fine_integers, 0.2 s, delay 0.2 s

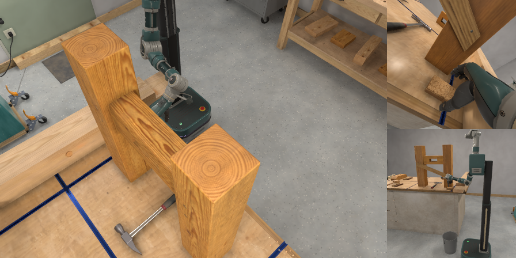R 488 -508 984, 1 -25 -97, 4 -97 25, 86, tips 15 -4 125, 21 98 126, 4 97 125, -13 98 122, -27 98 106. Camera 1265 -947 2204, -44 37 -82, 66 75 -1
48802,-50796,98445,28914,607,46,8614,1499,-369,12470,2133,9750,12579,400,9740,12540,-1278,9818,12191,-2749,9792,10566

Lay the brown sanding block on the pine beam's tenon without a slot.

48580,-52850,96689,29327,92,50,8658,1509,-458,12427,2136,9766,12576,397,9724,12540,-1281,9883,12195,-2746,9812,10596
